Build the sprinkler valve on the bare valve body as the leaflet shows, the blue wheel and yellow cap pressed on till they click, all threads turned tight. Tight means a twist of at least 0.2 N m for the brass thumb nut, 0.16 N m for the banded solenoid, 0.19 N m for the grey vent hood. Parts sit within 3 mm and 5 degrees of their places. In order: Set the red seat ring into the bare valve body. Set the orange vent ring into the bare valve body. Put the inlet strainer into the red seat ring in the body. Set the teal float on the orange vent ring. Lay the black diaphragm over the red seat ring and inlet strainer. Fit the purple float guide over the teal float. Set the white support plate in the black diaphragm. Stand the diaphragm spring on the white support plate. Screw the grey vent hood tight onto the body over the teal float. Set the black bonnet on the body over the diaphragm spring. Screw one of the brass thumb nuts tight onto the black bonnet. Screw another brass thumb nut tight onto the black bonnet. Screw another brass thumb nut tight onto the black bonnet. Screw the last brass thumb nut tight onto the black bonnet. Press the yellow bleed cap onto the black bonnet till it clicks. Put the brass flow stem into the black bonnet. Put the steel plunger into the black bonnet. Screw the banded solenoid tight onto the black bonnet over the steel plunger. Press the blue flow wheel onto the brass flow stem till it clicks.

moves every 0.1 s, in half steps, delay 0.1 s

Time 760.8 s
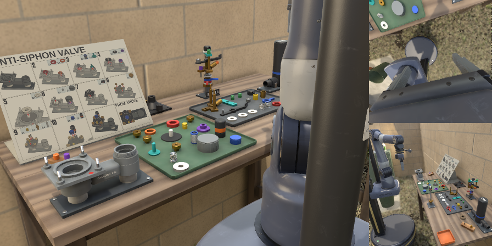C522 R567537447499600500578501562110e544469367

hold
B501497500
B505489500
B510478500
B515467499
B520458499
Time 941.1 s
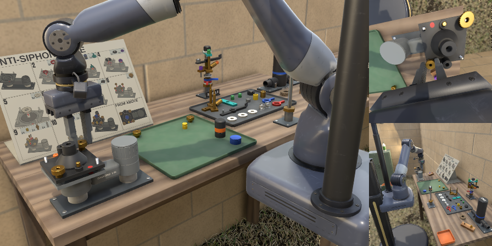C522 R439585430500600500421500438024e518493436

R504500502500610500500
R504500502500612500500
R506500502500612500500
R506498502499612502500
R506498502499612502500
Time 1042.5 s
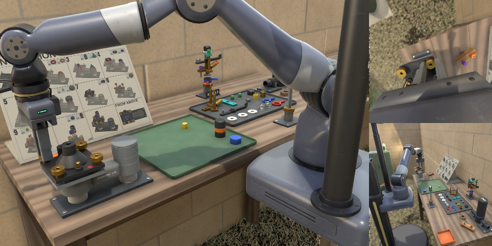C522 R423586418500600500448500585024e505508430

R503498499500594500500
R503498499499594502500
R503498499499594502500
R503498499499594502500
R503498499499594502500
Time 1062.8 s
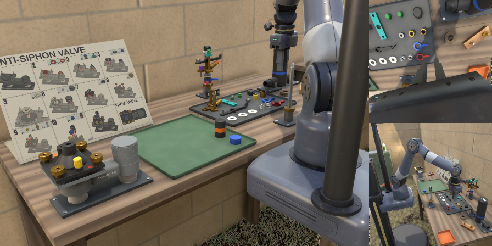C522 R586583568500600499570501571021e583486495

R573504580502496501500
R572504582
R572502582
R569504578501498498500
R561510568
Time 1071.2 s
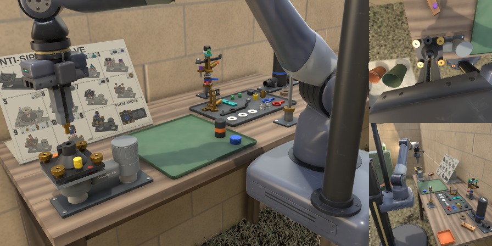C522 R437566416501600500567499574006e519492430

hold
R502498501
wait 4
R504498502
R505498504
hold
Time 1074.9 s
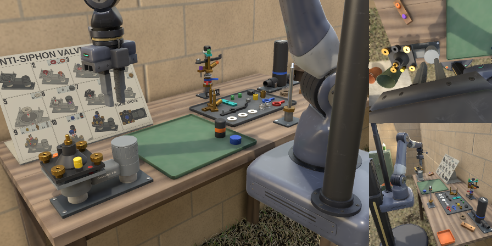C522 R461565440500600500567500574021e539478440

R578512578
R578512578
R578512578
R577514575
R578514578
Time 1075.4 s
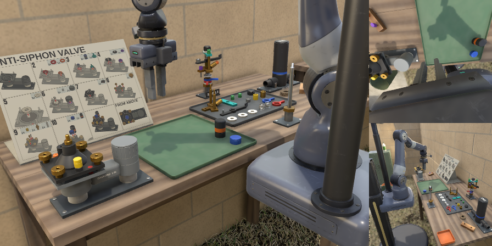C522 R480568459500600500567500574021e555472445

R578512578
R578512578
R577512577
R577512577
R578512578
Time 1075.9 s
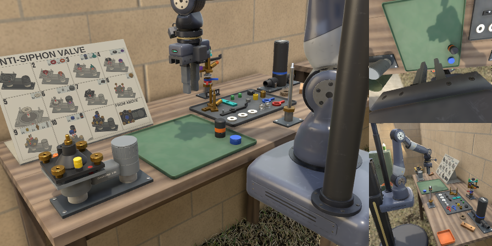C522 R504573482500600499567501574021e567470447

R578512578
R577512577
R578512578501500498500
R578512579
R578512579
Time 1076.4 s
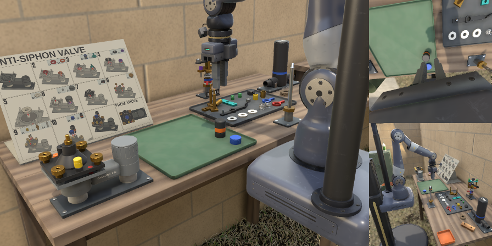C522 R525576503500600499567501574021e571469450

R579514580
R578514579
R578512579
R578512579
R576512579
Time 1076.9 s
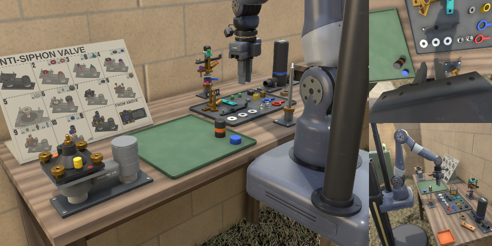C522 R545580522499600499567501574021e571471459

R578512579
R578512579
R576512579501500498500
R578514579
R577514577
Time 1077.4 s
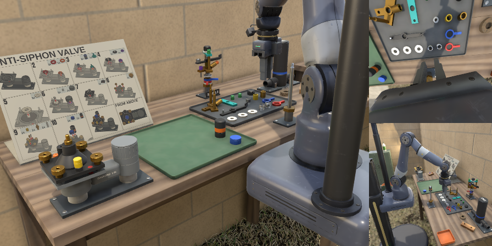C522 R568584545500600499567501574021e575475475

R577512577
R577512577
R577512577
R577512577
R575512574
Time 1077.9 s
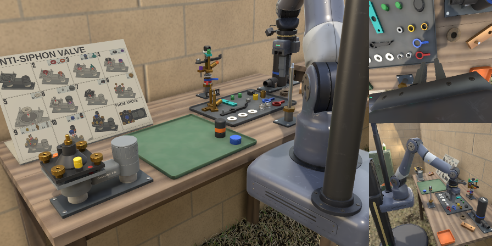C522 R587587565500600499567501574021e583485492

R575512574
R577512575
R574514572
R565518563
R554524553
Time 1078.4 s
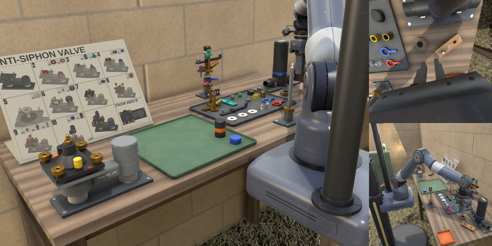C522 R608591585500600499567501574021e593500509

R531528530
R513532512
R501520503
hold
hold
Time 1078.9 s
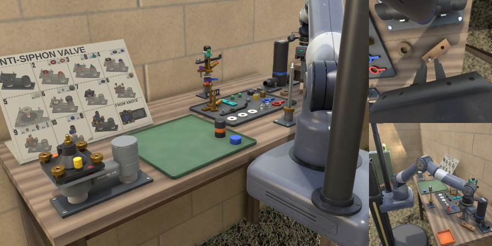C522 R616599593500600500567500574021e597511516

hold
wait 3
R498498495
hold
hold
hold
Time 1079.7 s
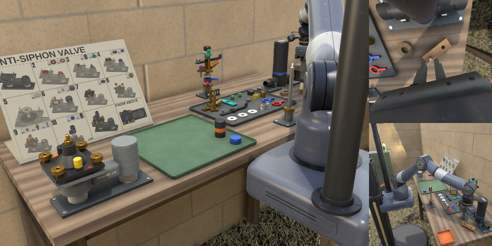C522 R616598593500600500567500574021e597511515

R499516497
R497534497
R498536499
R500528500
R501516498
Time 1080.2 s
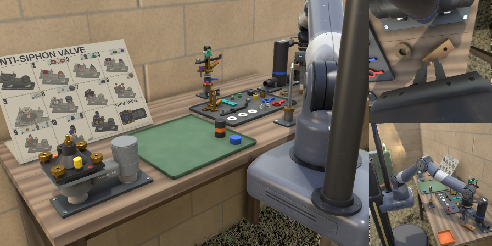C522 R616604593500600500567500574021e597513517

R499504497
hold
R499498497500500500479
hold
hold
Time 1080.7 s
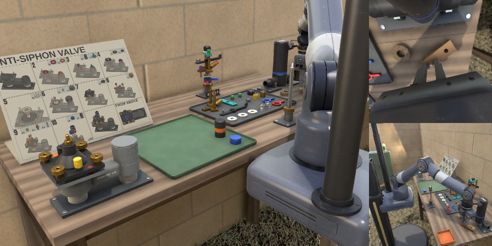C522 R616606593500600500567500574021e597514517

hold
hold
hold
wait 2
R499470497
R494444493
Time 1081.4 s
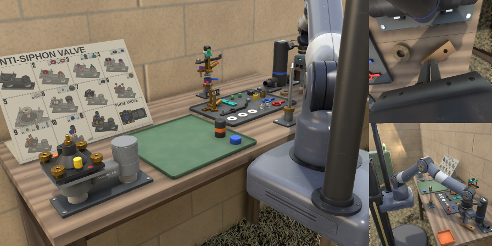C522 R616606593500600500567500574006e597514517

R476434475
R453440457
R434458440
R424476428
R420486426
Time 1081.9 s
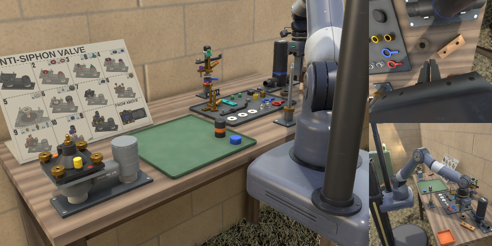C522 R606592585500600500567500574006e592499508

R418488425
R419488423
R419488423
R416488425
R418490425
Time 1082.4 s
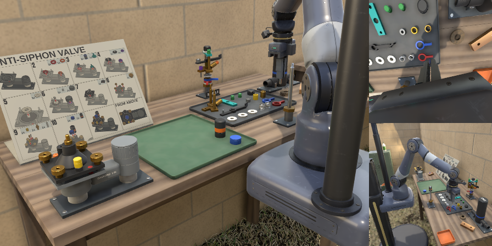C522 R582589562500600500567500574006e581485492

R420490426
R418488425
R420488426
R420488426
R420488426
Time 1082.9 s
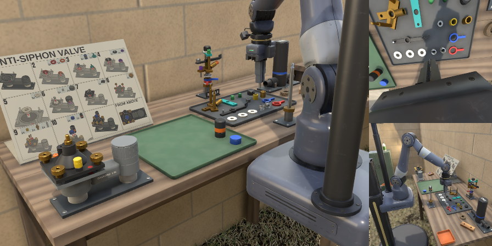C522 R559586542501600500567500574006e573476477

R420488426
R418490425
R419490428
R419488428
R418488425
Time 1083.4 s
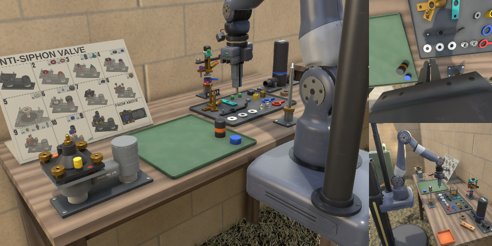C522 R537583521501600500567500574006e568472463

R417488427
R419488428
R420488426499500502500
R418488425
R417488427
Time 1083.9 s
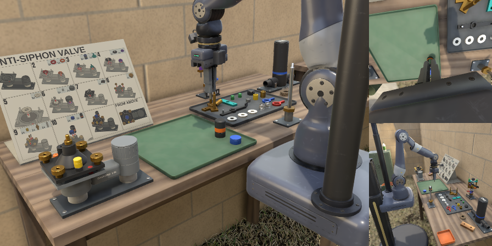C522 R516580503501600500567499574006e565471455

R417488427
R417488427
R419488428
R417488427
R417488427
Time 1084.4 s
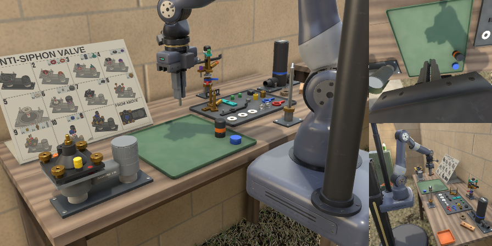C522 R494577483501600500567499574006e557472451

R417490427
R418488425
R419488428499500502500
R417488427
R420488426
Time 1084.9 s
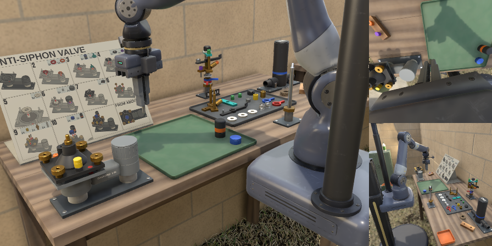C522 R469574460501600500567499574006e545476447

R422488427
R422488427
R421488429
R421488429
R424488428
